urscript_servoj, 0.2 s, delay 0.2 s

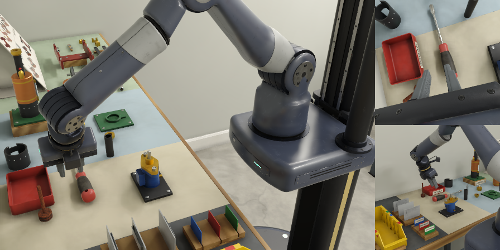R joints -7 55 65 -28 66 110, 611 -22 951, 0 -43 -90, -100 -1 1, 30. Torso joints 563. Base. Camera 667 758 1519, -35 -78 -52, -91 40 0
servoj([-0.1304, 0.9611, 1.1431, -0.4805, 1.1474, 1.9140])
rq_move(186)
set_torso([0.563])
set_base([0.000, 0.000, 0.0000])

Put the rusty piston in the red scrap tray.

servoj([-0.0562, 0.9903, 0.9181, -0.1725, 1.2516, 1.6707])
